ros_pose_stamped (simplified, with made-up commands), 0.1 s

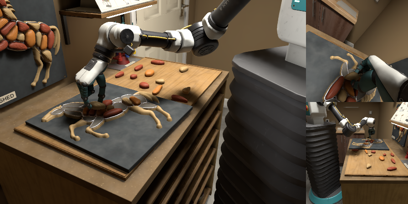R 451 -374 85, 0 0 -100, 92 40 0, 14, tips 15 26 124, 16 64 126, 7 45 63, -10 43 56, -22 42 51. Base. Camera 541 361 471, -33 -82 -47, -93 38 -1
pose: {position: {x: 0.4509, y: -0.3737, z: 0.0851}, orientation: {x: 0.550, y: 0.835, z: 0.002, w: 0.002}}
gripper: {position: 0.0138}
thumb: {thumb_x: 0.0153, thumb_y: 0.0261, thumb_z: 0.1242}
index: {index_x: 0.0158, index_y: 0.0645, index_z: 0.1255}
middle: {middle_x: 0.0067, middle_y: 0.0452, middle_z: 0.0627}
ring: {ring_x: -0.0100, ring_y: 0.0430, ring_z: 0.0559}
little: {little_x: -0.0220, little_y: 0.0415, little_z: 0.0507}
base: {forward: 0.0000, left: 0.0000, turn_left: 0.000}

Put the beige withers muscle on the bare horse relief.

pose: {position: {x: 0.4530, y: -0.3788, z: 0.0857}, orientation: {x: 0.535, y: 0.845, z: 0.002, w: 0.001}}
gripper: {position: 0.0000}
thumb: {thumb_x: 0.0162, thumb_y: 0.0380, thumb_z: 0.1214}
index: {index_x: 0.0173, index_y: 0.0529, index_z: 0.1224}
middle: {middle_x: 0.0068, middle_y: 0.0453, middle_z: 0.0626}
ring: {ring_x: -0.0101, ring_y: 0.0432, ring_z: 0.0558}
little: {little_x: -0.0214, little_y: 0.0415, little_z: 0.0514}
